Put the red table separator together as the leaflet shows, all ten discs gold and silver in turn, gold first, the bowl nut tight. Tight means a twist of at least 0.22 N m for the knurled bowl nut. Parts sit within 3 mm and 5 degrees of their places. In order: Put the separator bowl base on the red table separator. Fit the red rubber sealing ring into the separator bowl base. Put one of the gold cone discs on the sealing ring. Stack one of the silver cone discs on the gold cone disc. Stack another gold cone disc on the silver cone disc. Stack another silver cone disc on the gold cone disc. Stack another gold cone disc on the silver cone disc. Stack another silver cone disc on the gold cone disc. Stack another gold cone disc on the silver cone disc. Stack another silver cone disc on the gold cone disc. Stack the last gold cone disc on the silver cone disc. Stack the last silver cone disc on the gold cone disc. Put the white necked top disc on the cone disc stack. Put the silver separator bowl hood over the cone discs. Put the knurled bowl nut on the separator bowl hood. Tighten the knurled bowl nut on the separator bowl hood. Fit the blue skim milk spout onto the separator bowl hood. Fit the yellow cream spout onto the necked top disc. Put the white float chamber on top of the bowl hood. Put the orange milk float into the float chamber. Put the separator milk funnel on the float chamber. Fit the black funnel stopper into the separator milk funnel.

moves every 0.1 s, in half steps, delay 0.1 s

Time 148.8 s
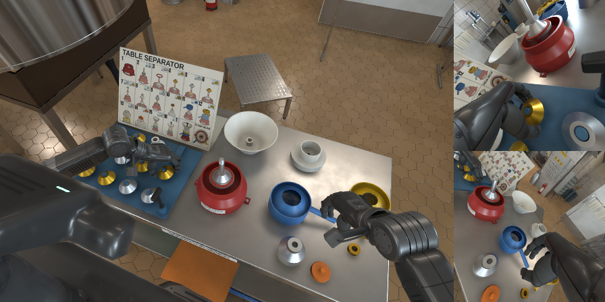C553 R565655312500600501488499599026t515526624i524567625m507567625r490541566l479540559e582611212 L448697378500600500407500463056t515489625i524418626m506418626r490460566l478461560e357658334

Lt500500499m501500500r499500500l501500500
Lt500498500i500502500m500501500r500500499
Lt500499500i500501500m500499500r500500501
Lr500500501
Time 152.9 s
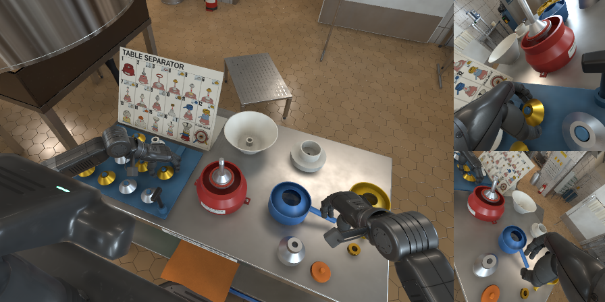C553 R565655312500600501488499599026t515526624i524567625m507567625r490541566l479540559e582611212 L448697378500600500407500463060t515491625i524416626m506417626r490460566l479461560e357658334

Lt500498500i500501500m500502500r500500498l500500499
Lt500498500i500501500l500500498
Lt500499500i500500499r500500501l500500501
Lt500498500i500502500r500499500l500499500
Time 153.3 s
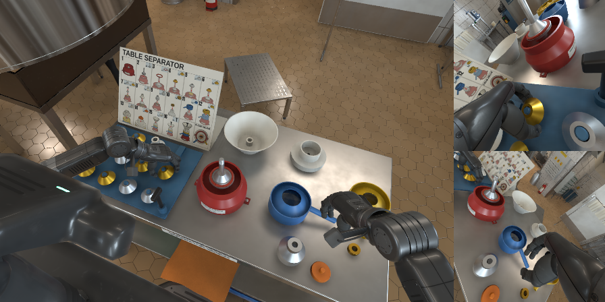C553 R565655312500600501488499599026t515526624i524567625m507567625r490541566l479540559e582611212 L448697378500600500407500463055t515489625i524418626m506419626r490460564l479461558e357658334

Lt500499500i500501500m500499500r500500501l500500501
hold
hold
Lt500505500i500494500m500494500
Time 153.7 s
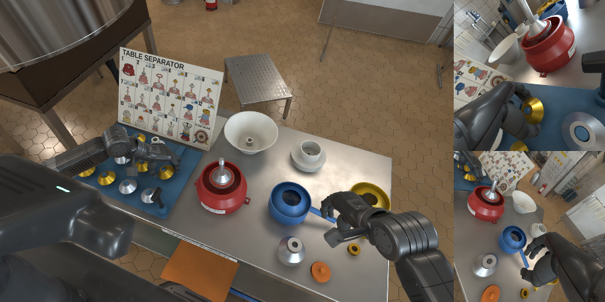C553 R565655312500600501488499599026t515526624i524567625m507567625r490541566l479540559e582611212 L448697378500600500407500463054t515488625i524419625m506419626r490460566l479461559e357658334

Lt500507500i500492500m500493500
Li500494500
hold
hold
